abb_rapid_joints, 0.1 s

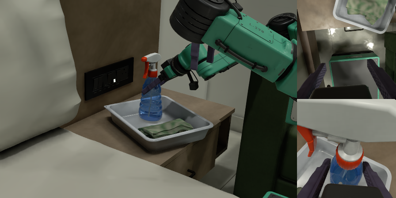R joints 87 35 -113 89 35 -48 86, 664 -130 122, 72 0 -70, 0 -100 0, 61. L joints 118 32 -86 112 119 -98 83, 388 41 315, 0 0 -100, 0 -100 0, 80. Torso joints 350. Camera -94 1007 624, 52 -77 -37, -82 -57 5
T_ROB_R: MoveAbsJ [87.1,35.3,-113.4,89.3,35.2,-48.0,85.7], vmax, fine, tool0;
T_ROB_R: g_MoveTo 61.1;
T_ROB_L: MoveAbsJ [118.1,32.5,-86.5,112.3,119.1,-97.6,82.6], vmax, fine, tool0;
T_ROB_L: g_MoveTo 80.0;
Set_torso [350.3];

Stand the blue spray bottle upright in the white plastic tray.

T_ROB_R: MoveAbsJ [86.0,35.1,-113.4,88.5,34.1,-47.5,86.3], vmax, fine, tool0;
T_ROB_R: g_MoveTo 80.0;
